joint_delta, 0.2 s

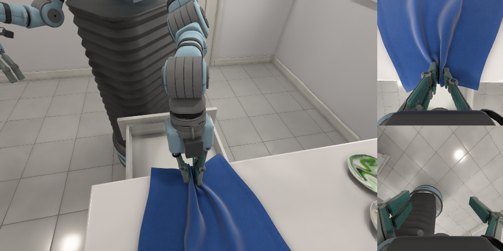R joints 34 0 81 0 -115 0, 454 -212 839, 0 0 -100, 0 -100 0, 120. L joints 44 44 47 24 -88 16, 434 582 873, 10 17 -98, 70 -71 -5, 13. Torso joints 353. Camera 631 682 1270, -59 -35 -73, -54 84 4

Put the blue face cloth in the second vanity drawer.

R500499499499500500500 L502499495497503504493
